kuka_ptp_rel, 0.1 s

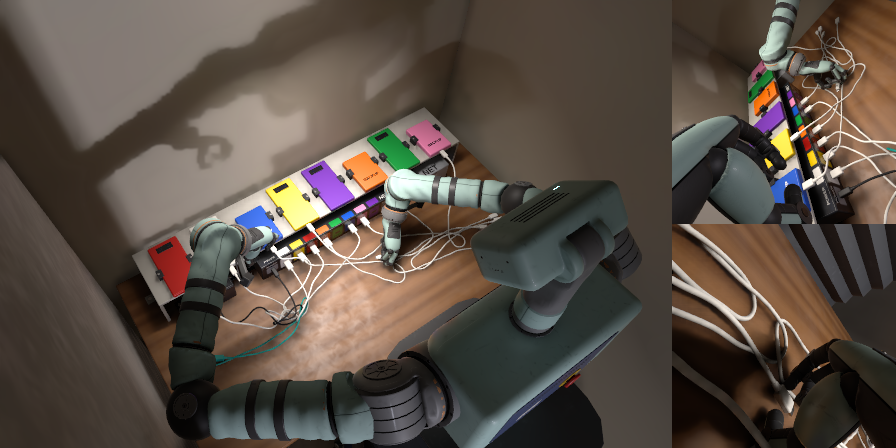R joints 46 29 -54 66 122 -94 -95, 425 -90 802, 15 25 -96, -85 53 0, 13, tips 14 23 91, 14 60 92, 5 37 62. L joints 48 67 -38 103 120 -77 -17, 473 228 1043, 9 2 -100, -26 97 0, 9, tips 15 -24 90, 14 -55 92, 5 -36 62. Torso joints 317. Base. Camera -86 446 2074, 44 -32 -84, -56 -83 2

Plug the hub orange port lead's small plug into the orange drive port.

R: PTP_REL {A1 0.12, A2 -0.24, A3 0.05, A4 -0.71, A5 0.06, A6 -0.11, A7 -0.41}
R: GRIP(11.1)
R: SET_index({index_x 0.0, index_y -1.2, index_z -0.3})
L: GRIP(9.2)
